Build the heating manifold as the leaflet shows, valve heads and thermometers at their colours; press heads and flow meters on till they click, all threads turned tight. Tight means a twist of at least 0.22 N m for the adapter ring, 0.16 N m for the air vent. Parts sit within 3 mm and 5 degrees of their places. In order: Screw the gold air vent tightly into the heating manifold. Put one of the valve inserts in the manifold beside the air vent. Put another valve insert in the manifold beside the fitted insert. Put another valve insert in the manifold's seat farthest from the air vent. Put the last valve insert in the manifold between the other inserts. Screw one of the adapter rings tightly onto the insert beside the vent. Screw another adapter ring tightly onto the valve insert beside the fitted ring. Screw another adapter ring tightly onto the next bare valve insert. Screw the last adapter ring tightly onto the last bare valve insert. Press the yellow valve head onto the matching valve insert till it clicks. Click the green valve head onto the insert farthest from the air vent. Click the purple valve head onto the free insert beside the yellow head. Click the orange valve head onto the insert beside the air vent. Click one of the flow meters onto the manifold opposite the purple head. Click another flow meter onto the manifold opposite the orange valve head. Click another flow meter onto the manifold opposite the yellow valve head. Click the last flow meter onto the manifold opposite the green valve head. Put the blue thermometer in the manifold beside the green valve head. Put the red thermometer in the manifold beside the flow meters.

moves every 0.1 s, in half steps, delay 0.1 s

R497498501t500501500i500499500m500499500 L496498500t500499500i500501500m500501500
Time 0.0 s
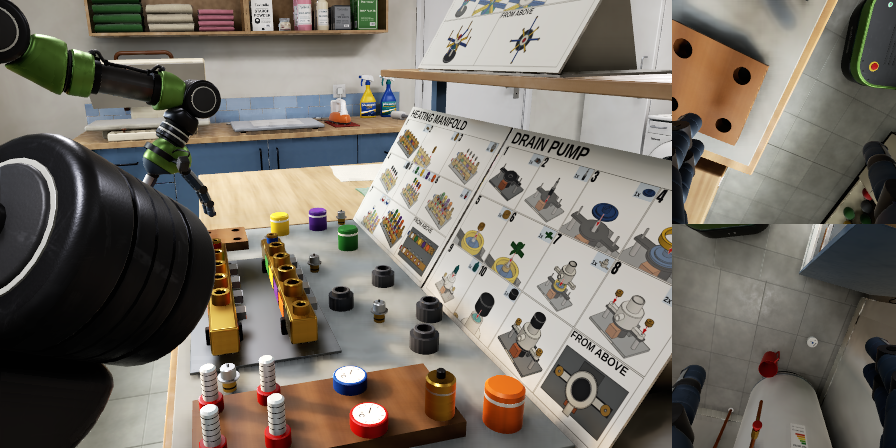C517 R462574290500600500583500557126t500425646i512574647m488574647e397510334 L416574509500600500417500444126t500575645i512426647m488426647e364487474

R494500517503490499500t500509500i500491500m500491500 L502498505499506493500t500491500i500509500m500509500
R492502542508476497500t500512500i500488500m500488500 L509496513495516482500t500488500i500512500m500512500
R492502562512464497500t500511499i500489499m500489499 L515492520493526471500t500489500i500511500m500511500
R494500572515458496500t500510499i500490499m500490499 L516490523493532466500t500489500i500511500m500511500
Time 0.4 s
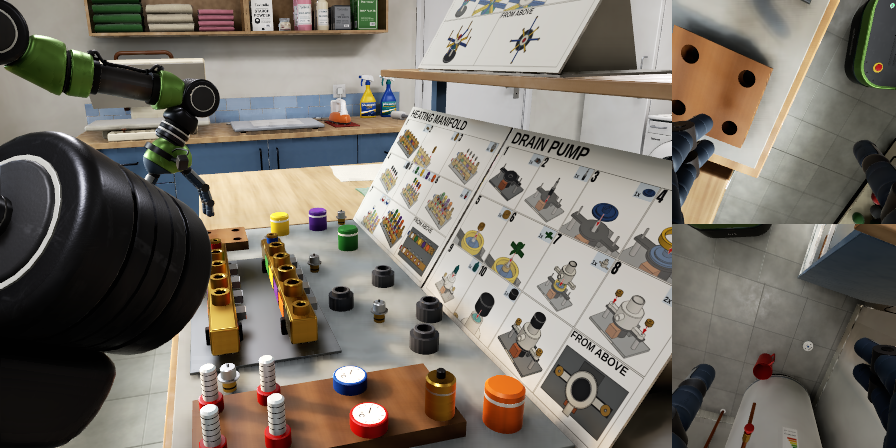C517 R461575295501600504576497565108t500437646i512562647m488562647e394511336 L418573511508600498414505450109t500564646i512438647m488438647e362488474

R499494570515456496500t500511500i500489500m500489500 L513488524495536467500t500489500i500511500m500511500
R502492569514454498500t500512500i500488500m500488500 L513486524497536468500t500489500i500511500m500511500
R506490564512454497500t500512500i500488500m500488500 L510482522496538470500t500489500i500511500m500511500
R510488561512454497500t500512500i500488500m500488500 L508480521498538471500t500489500i500511500m500511500
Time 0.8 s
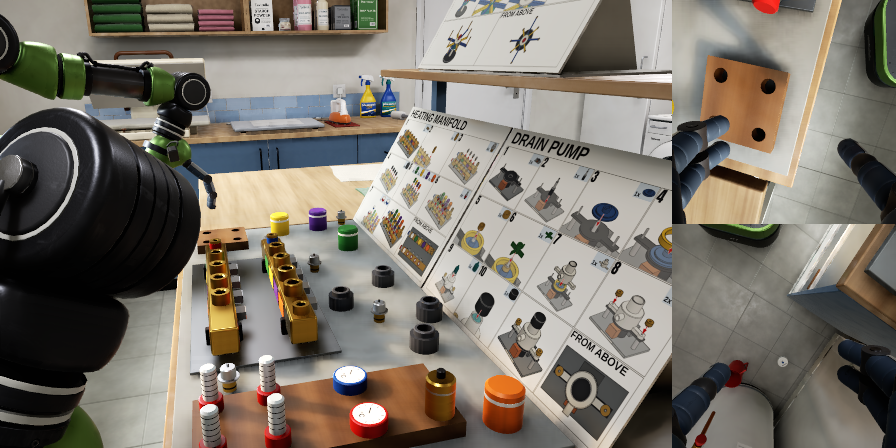C517 R461574306500599511559491580084t500449645i512550647m488550647e390512339 L421572514523597492408519466086t500552646i512449647m488449647e358491474

R510486560511454496500t500512500i500488500m500488500 L504478521500538471500t500489500i500511500m500511500
R511482558511454496500t500512500i500488500m500488500 L500478520502538470500t500489500i500511500m500511500
R514480557511452496500t500508500i500493500m500493500 L495476520503540473500t500489500i500512500m500512500
R515478555509454495500t500511498i500492499m500492499 L492474518505540474500t500488500i500512500m500512500
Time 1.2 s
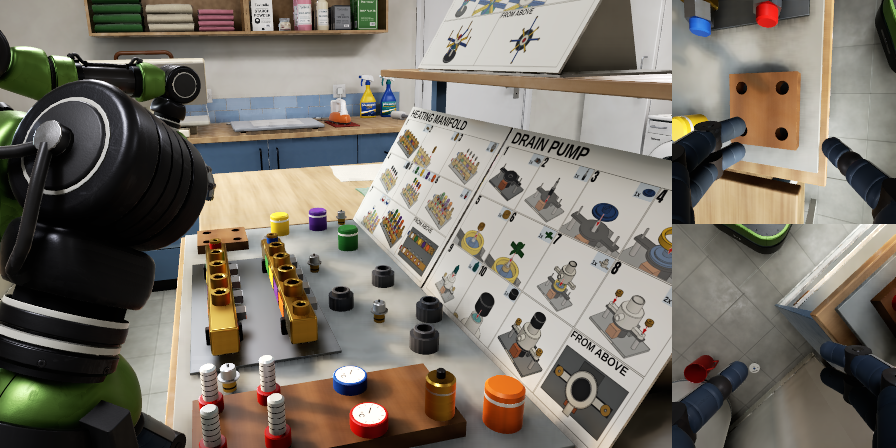C517 R464571316498599517535485592056t500463645i512536647m488536647e386513341 L422568518537592485407535487059t500539646i512462647m488462647e353494474

R517478554509452495500t500503500i500497500m500497500 L490474517506542476500t500488500i500512500m500512500
R518478552506454496500t500510498i500492499m500492499 L485474518508542477500t500495499i500504499m500504499
R521476551506452496500t500521494i500483496m500483496 L481474518509542480500t500482494i500514496m500514496
R523474552504454495500t500505500i500496500m500496500 L477472516509542480500t500496499i500503499m500503499
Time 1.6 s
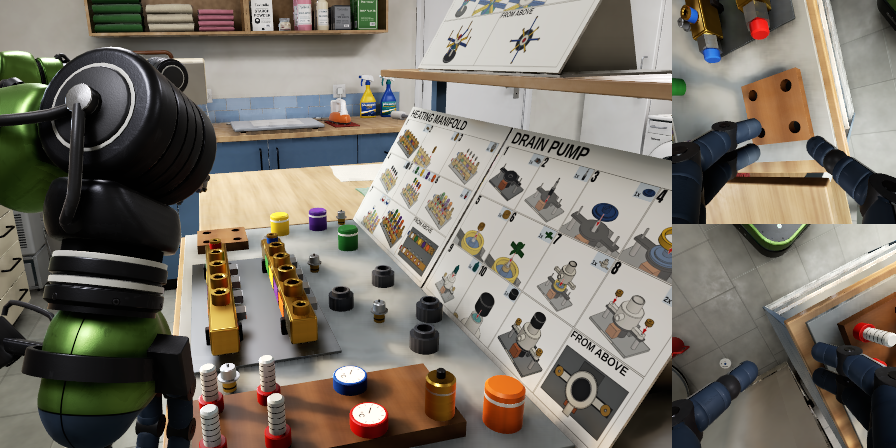C517 R467568325495598520508480598039t500473644i512529646m488529646e385513343 L421564521545587478413548511036t500527645i512474646m488474646e349497473

R525472551504452495500t500492502i500505501m500505501 L473472516510542483500t500486495i500511497m500511497
R526472549504454495500 L471472515512544483500t500504503i500499502m500499502
R528470550502452495500i500505501m500505501 L467474516515544487500t500494499i500505500m500505500
R531468549502452495500t500497501 L464474517515544487500t500507503i500496502m500496502
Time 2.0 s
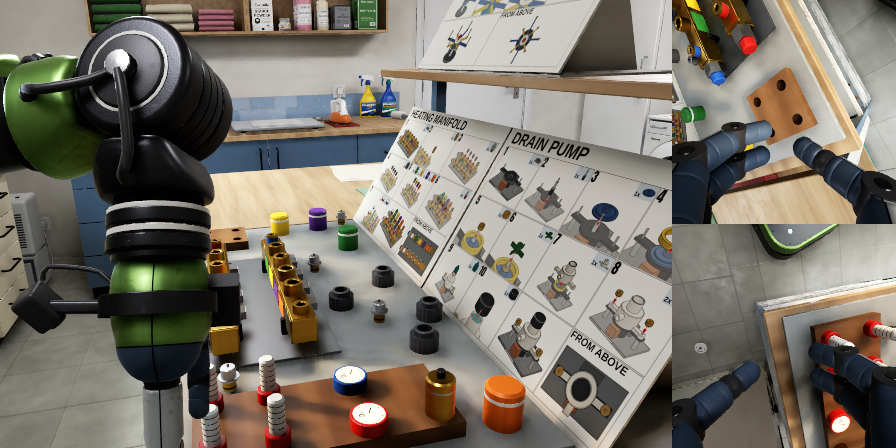C517 R472563335491598520477478595042t500470645i512529646m488529646e387513344 L416559524547583471425555538020t500518644i512481646m488481646e343501471

R532466550501452494500 L461474518517544488500
R532466550501454494500 L457474518518544490500
R534464551499454493500 L455474517519544493500
R534464551499454493500 L451474515520544496500
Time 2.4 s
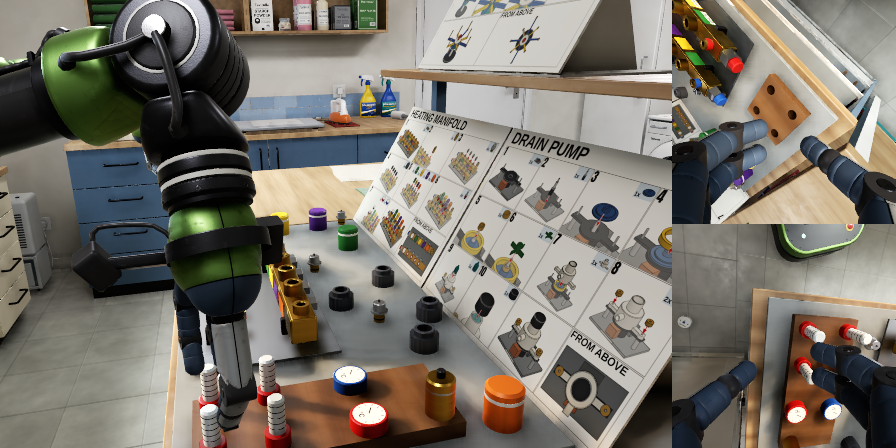C517 R477558342489598518454479586044t500469646i512530646m488530646e389513345 L410555527544584467439555558027t500522645i512478646m488478646e339503470

R536462551499452493500 L450474519521542496500
R536462551498454490500 L448476518521542498500
R537460554498454490500 L444476521522542499500
R539458555496454489500 L443476520523542502500
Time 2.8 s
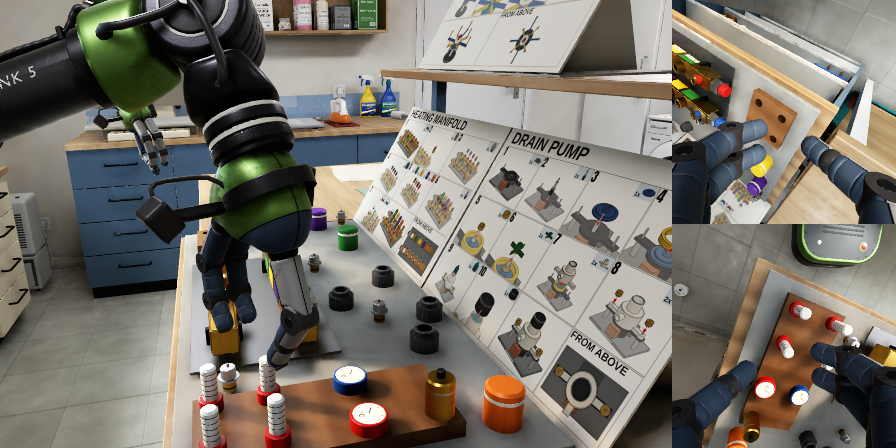C517 R483552351489598513432483571044t500469646i512530646m488530646e393512347 L402551530538587467458548577027t500523645i512478646m488478646e335505468

R541456556493454490500 L440474521524542504500
R538454557493454490500 L439474523525540507500
R537454559494454489500 L436474524525540507500
R537452559492454488500 L436472524526540510500
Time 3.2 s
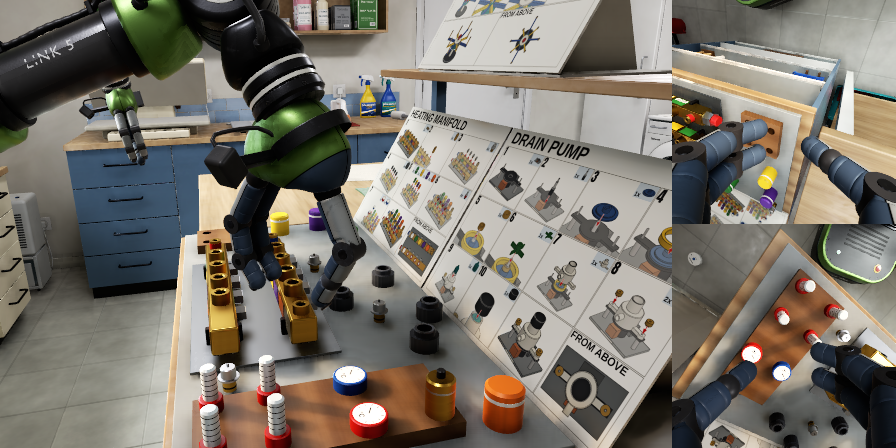C517 R490545361492599507414489550044t500469646i512530646m488530646e397511350 L392547534528592472477535591027t500523645i512478646m488478646e330507466

R538450561493454486500 L434470525526538512500
R537448563493456486500 L434468525527538514500
R530460551494466489500 L431468526528536515500
R517474530 L431466526528536517500
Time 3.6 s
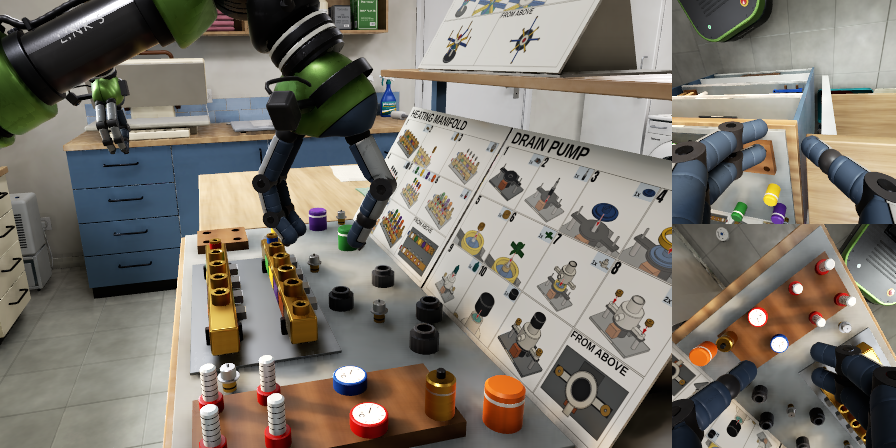C517 R497537371498600501403498526044t500469646i512530646m488530646e402509353 L381542539516597481497519598027t500523645i512478646m488478646e327509463

R504490511499492497500 L430464528529534518500
L429462527529532519500
L443468520523526517500
L464480512
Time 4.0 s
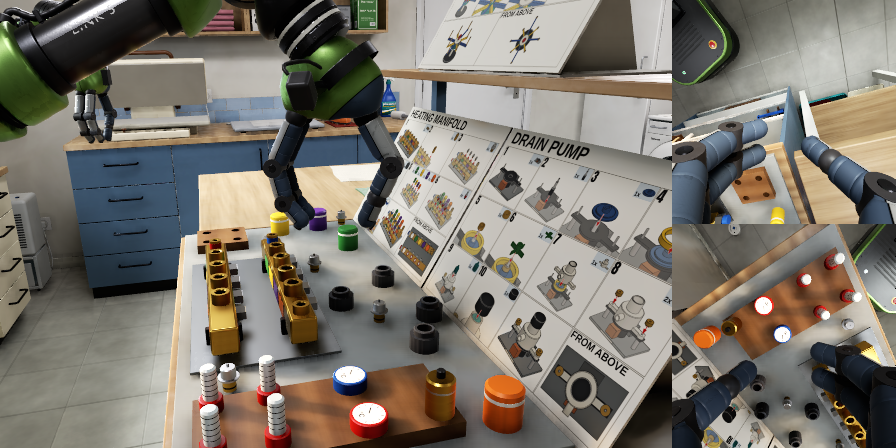C517 R499535374500600500402500520044t500469646i512530646m488530646e403508354 L369536544503600496516503599027t500523645i512478646m488478646e323510460

hold
hold
hold
L499498497
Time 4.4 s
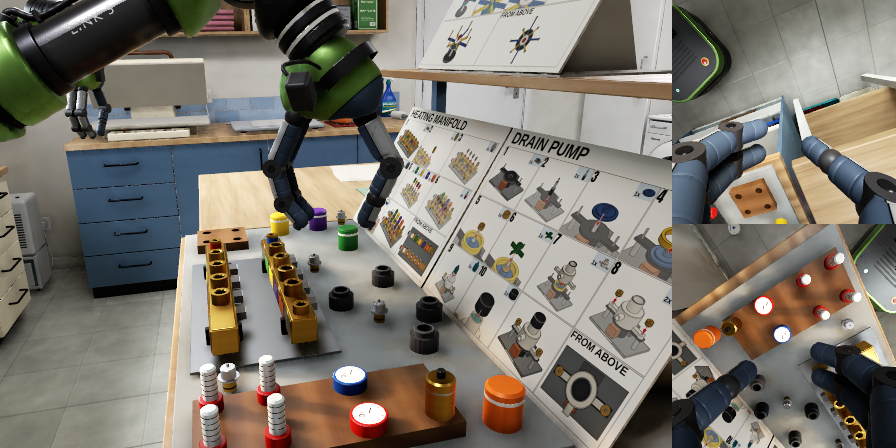C517 R498535374500600500402500520044t500469646i512530646m488530646e403508354 L366535545500600500520500598027t500523645i512478646m488478646e322511459

hold
hold
R497498497 L497496497
R497498497 L497496497
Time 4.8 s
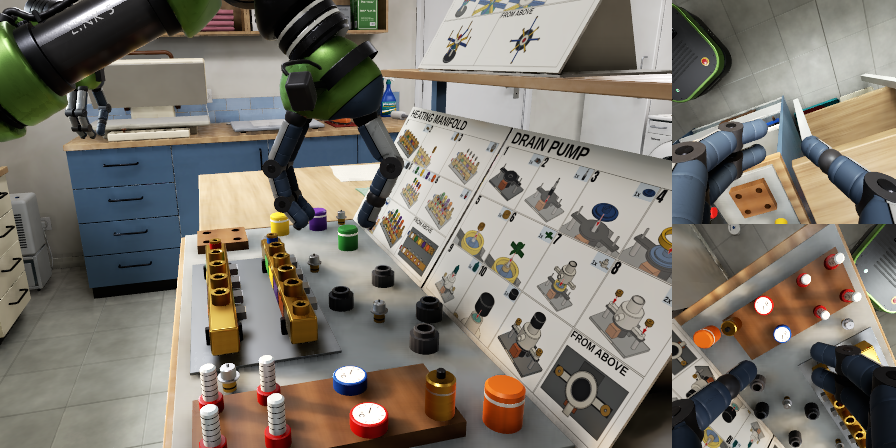C517 R498535374500600500402500520044t500469646i512530646m488530646e403508354 L366535545500600500520500598027t500523645i512478646m488478646e322511459

R497498497
hold
hold
B503501497
B510503488
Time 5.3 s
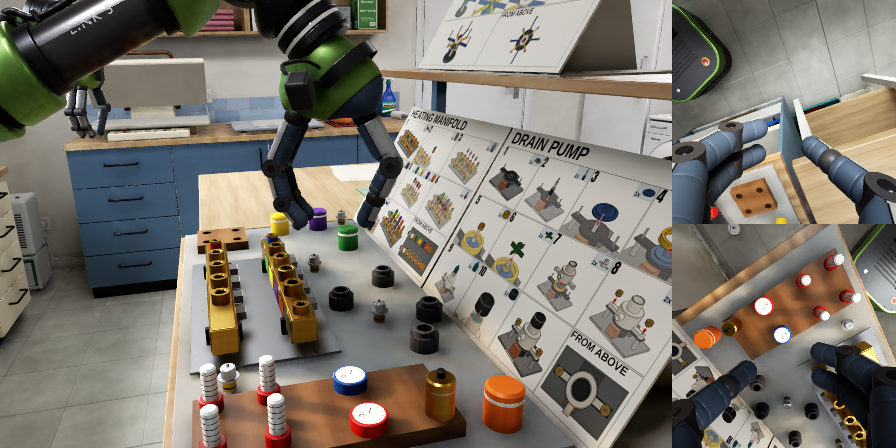C517 R498535373500600500402500520044t500469646i512530646m488530646e403508354 L366534545500600499520500598027t500523645i512478646m488478646e322511458

B522507475
L504502502 B533510462
B542513452
B548514445
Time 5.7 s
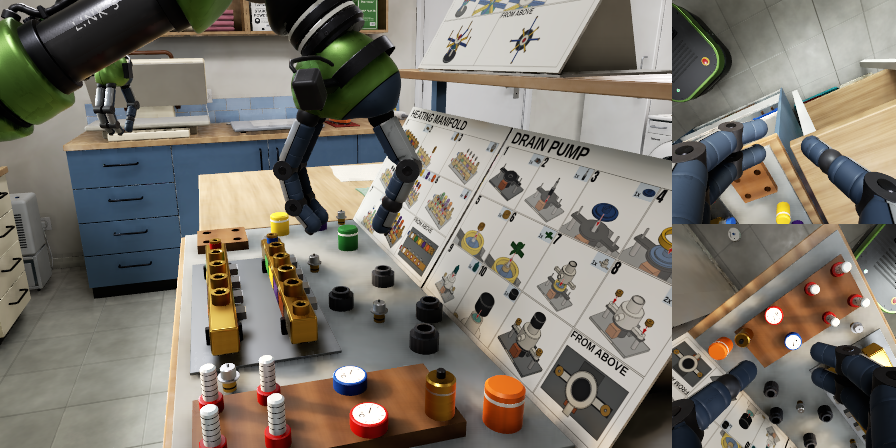C517 R503534366500600500404500529044t500469646i512530646m488530646e407508356 L385534548501600500528500596027t500523645i512478646m488478646e332511465

B551515441
B550515442
B546514446
B540511453
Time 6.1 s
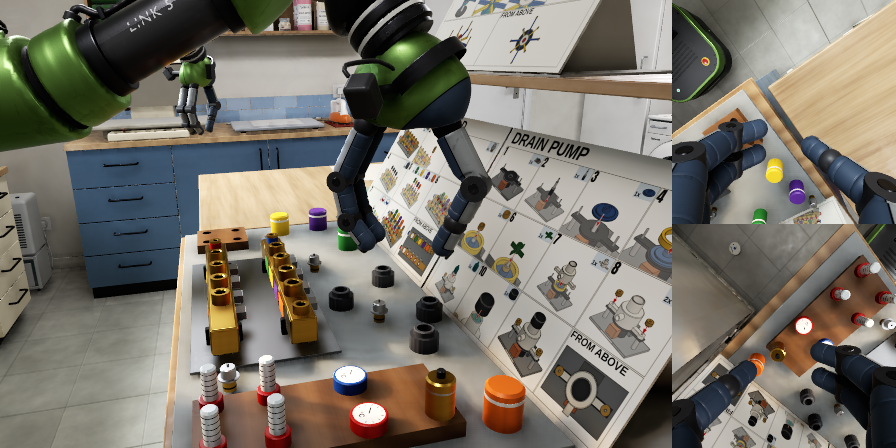C517 R514535355500600500410500544044t500469646i512530646m488530646e416508359 L428535553500600499544501590027t500523645i512478646m488478646e360511479

B531509463
B520506476
B509503490
hold
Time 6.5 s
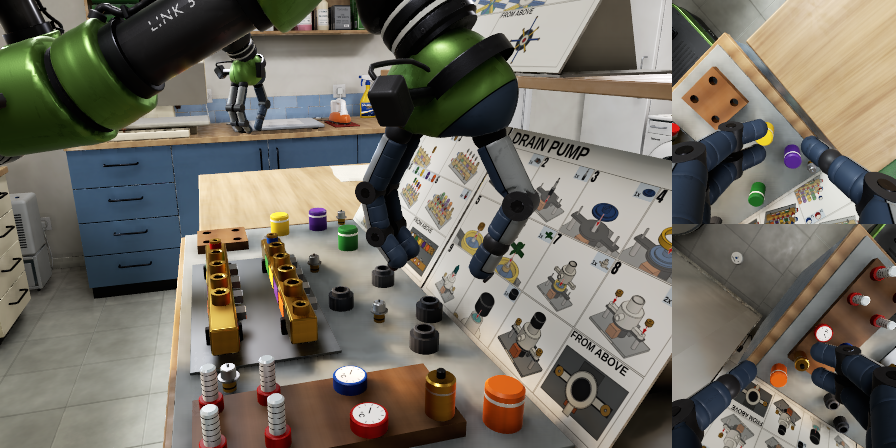C517 R519535345500600500415500552044t500469646i512530646m488530646e421509359 L452535551499600499552501585027t500523645i512478646m488478646e379511484

hold
hold
hold
hold
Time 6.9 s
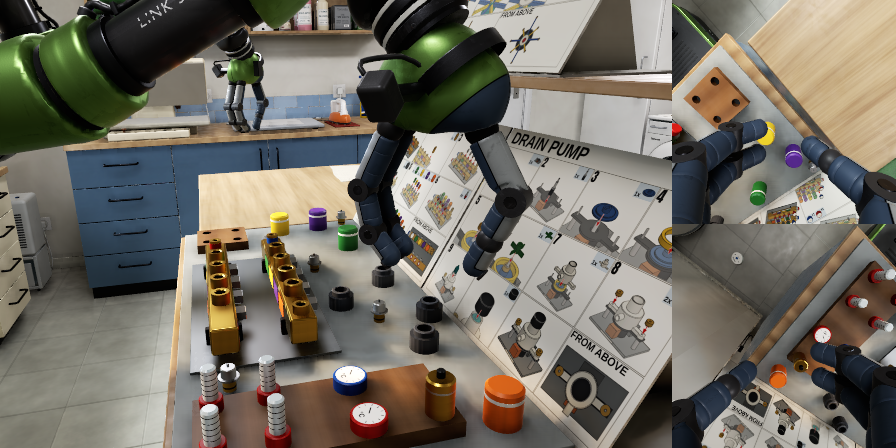C517 R517534345500600500415500552044t500469646i512530646m488530646e422509359 L450534551500600500552500585027t500523645i512478646m488478646e380511485

hold
hold
hold
hold
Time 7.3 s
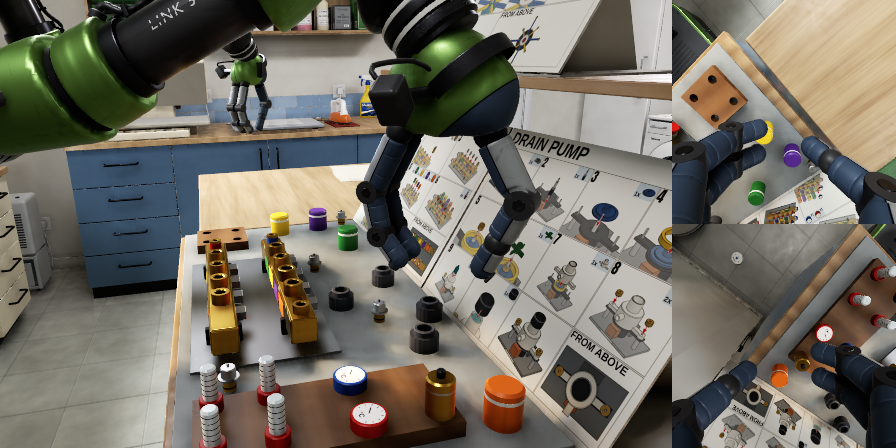C517 R518535345500600500415500552044t500469646i512530646m488530646e422508359 L451535551500600499552501585027t500523645i512478646m488478646e380511485

R496502500 L496502498
R498516500e504514500 L500516500e504516502
R500534500e504534500 L500534500e504534502
R500552500e502550500 L500552500e502550500
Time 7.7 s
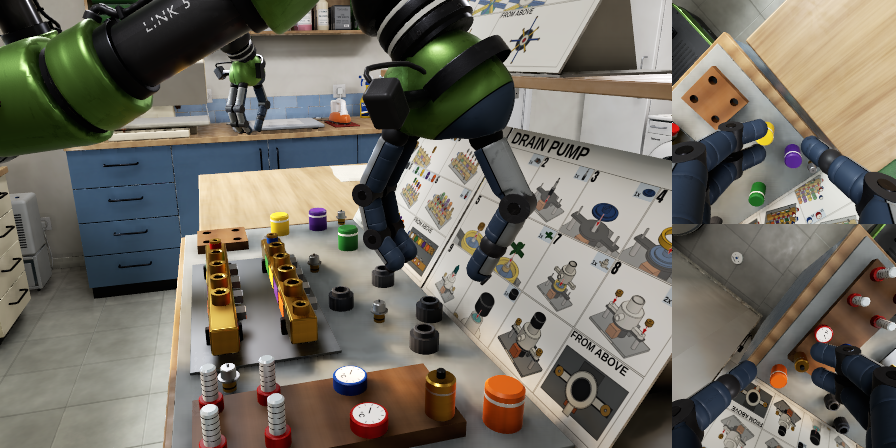C517 R518536345500600500415500552044t500469646i512530646m488530646e422509359 L451536551500600500552500585027t500523645i512478646m488478646e380511485

R500564500e500554500 L498564500e498556498
R498562500e500554500 L498562500e498554498
R496556498e500554500 L496556500e500554500
R496552498e502554500 L498552500e502554500
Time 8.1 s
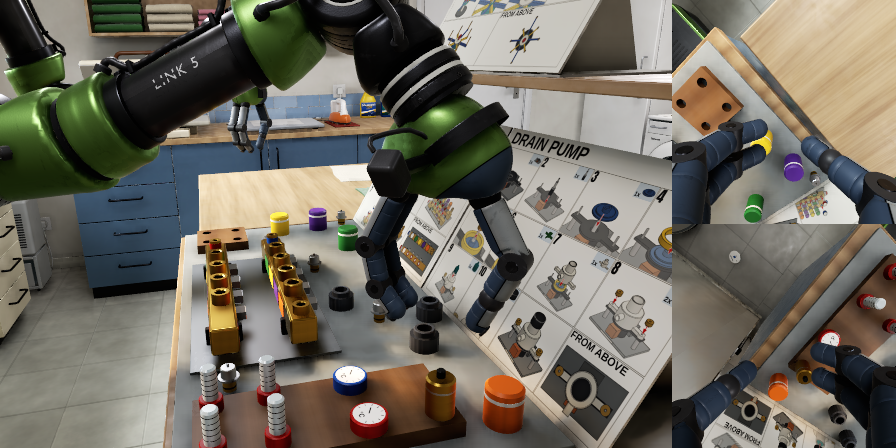C517 R518547345500600500415500552044t500469646i512530646m488530646e422518359 L451546551500600499552501585027t500523645i512478646m488478646e380520485

R498548500e504554500 L498548498e504554502
R498538500e506550500 L498538498e506550504
hold
L498508500
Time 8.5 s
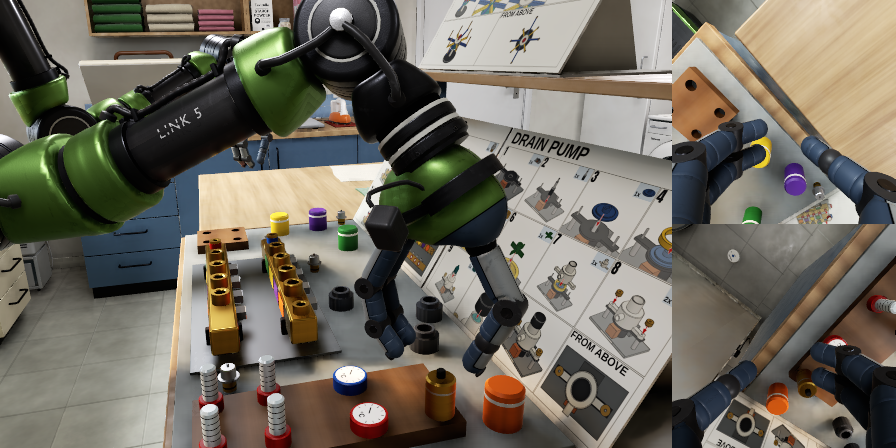C517 R518554345500600500415500552044t500469646i512530646m488530646e422527359 L451554551500600500552500585027t500523645i512478646m488478646e380529485

R498500500 L498500500
hold
hold
hold
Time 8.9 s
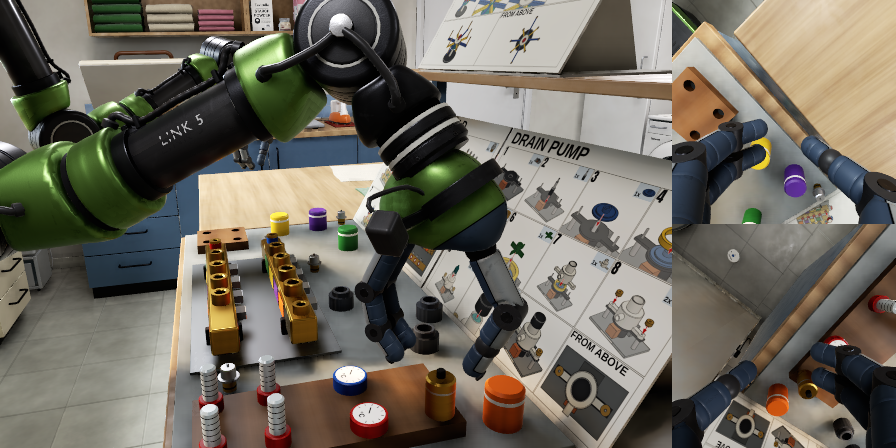C517 R518555345500600500415500552044t500469646i512530646m488530646e422528359 L451555551500600500552500585027t500523645i512478646m488478646e380531485

R500500502
R503506516
R507514535500498500500
R513524559500496500500
R520530578500494500500
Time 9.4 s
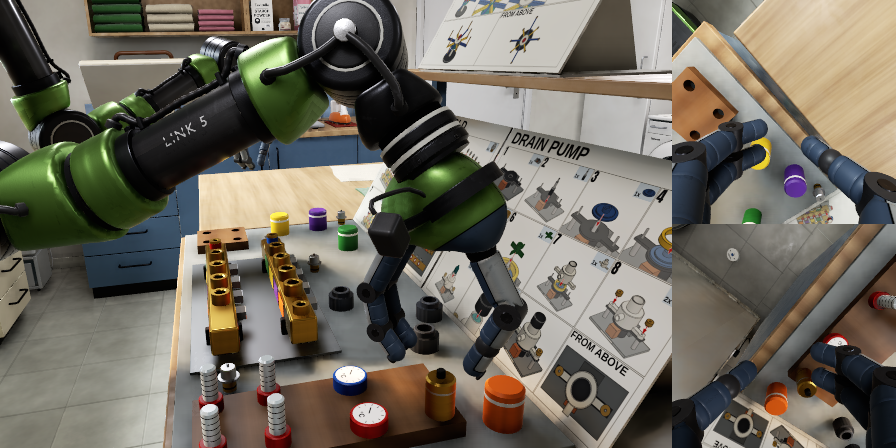C517 R519556349500600500414500552044t500469646i512530646m488530646e422528361 L451555551500600500552500585027t500523645i512478646m488478646e380531485

R523534588500494500500
R523534588
R518528574500496498500
R514520555
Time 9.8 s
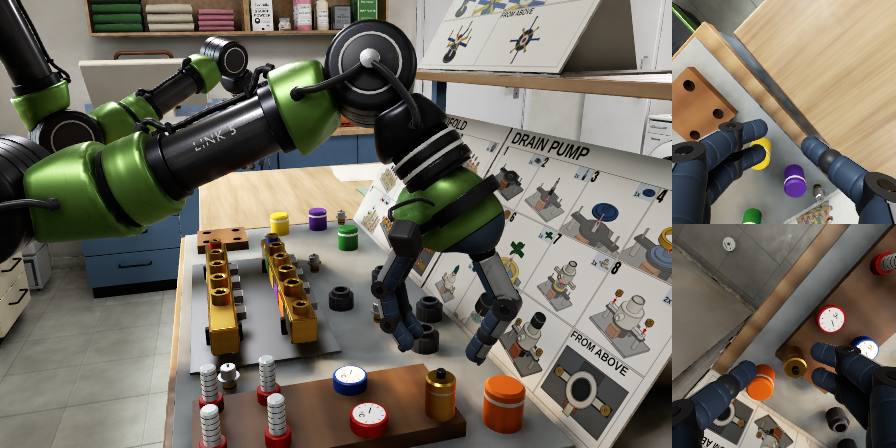C517 R523561361499600500413500549044t500469646i512530646m488530646e424528364 L451555551500600500552500585027t500523645i512478646m488478646e380531485

R506510531
R501504512
hold
hold
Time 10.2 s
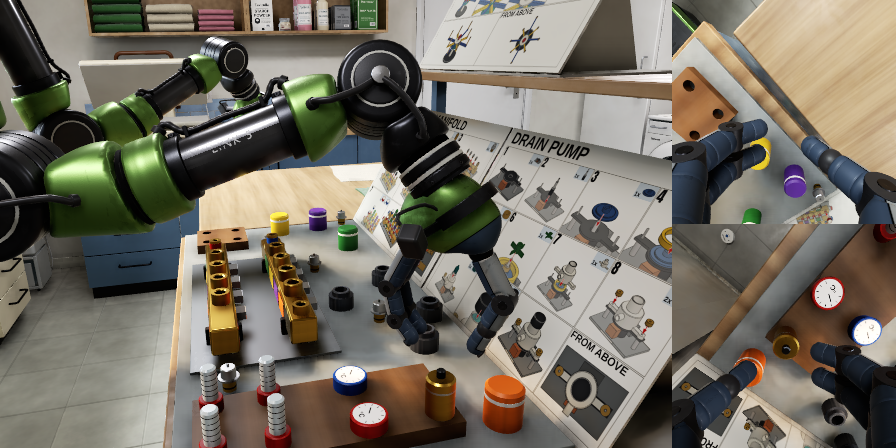C517 R524564368500600500412500548044t500469646i512530646m488530646e425527366 L451555551500600499552500585027t500523645i512478646m488478646e380531485

hold
hold
R500500500
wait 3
R498520498
R496540498
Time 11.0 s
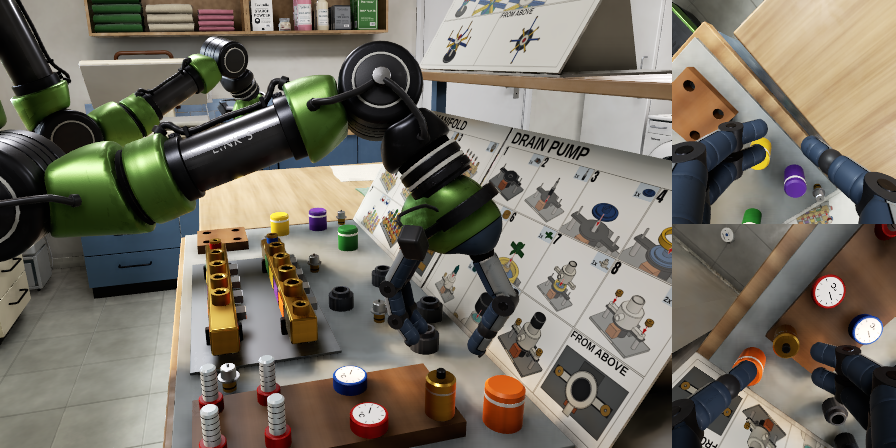C517 R525564369500600500412500548044t500469646i512530646m488530646e425527366 L451555551500600499552501585027t500523645i512478646m488478646e380531485

R496562498
R496566500500498500500t500505500i500496500m500496500
R496560500i500495500m500495500
R496546500t500505500
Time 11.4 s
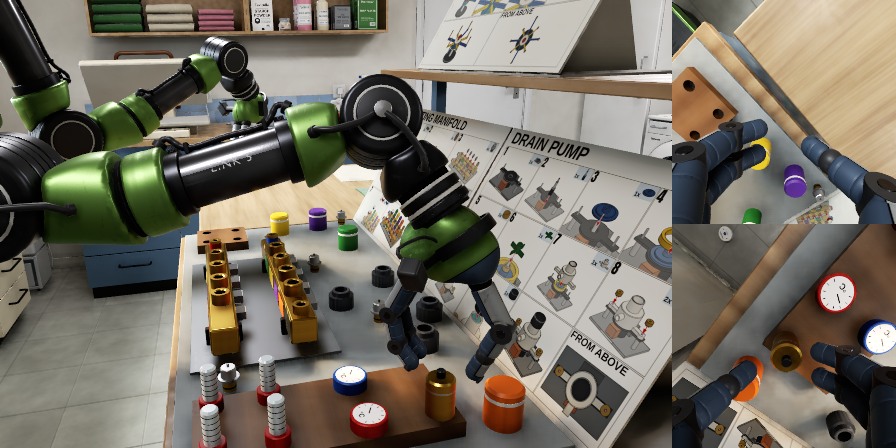C517 R525573369500600500412500548042t500470646i512529646m488529646e424528366 L451555551500600499552500585027t500523645i512478646m488478646e380531485

R498528500t500505500i500495500m500495500
R498512498t500505500i500495500m500495500
Rt500505500
Rt500505500i500495500m500495500
